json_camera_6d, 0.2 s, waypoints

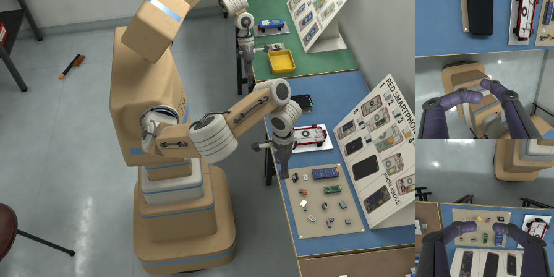R 218 91 1212, 8 63 77, -10 -76 64, 25, tips 0 -21 130, 0 20 131. L 165 -220 1576, 13 92 38, 5 37 -93, 0, tips 0 0 146, 0 -11 109. Base. Camera 1201, -9 -64 -77
{"right": {"position": [0.218, 0.091, 1.212], "rotation": [-0.991, 0.130, -0.004, -0.103, -0.762, 0.639], "gripper": 0.025, "thumb": [0.000, -0.021, 0.130], "index": [0.000, 0.020, 0.131]}, "left": {"position": [0.165, -0.220, 1.576], "rotation": [0.990, -0.138, 0.000, 0.052, 0.372, -0.927], "gripper": 0.000, "thumb": [0.000, 0.000, 0.146], "index": [0.000, -0.011, 0.109]}, "base": [0.000, 0.000, 0.000]}

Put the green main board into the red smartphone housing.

{"right": {"position": [0.219, 0.091, 1.212], "rotation": [-0.992, 0.130, -0.004, -0.103, -0.762, 0.639], "gripper": 0.024, "thumb": [0.000, -0.021, 0.130], "index": [0.000, 0.020, 0.131]}, "left": {"position": [0.166, -0.220, 1.577], "rotation": [0.991, -0.137, 0.000, 0.052, 0.372, -0.927], "gripper": 0.000, "thumb": [0.000, 0.000, 0.146], "index": [0.000, -0.012, 0.109]}, "base": [0.039, -0.011, -0.005]}
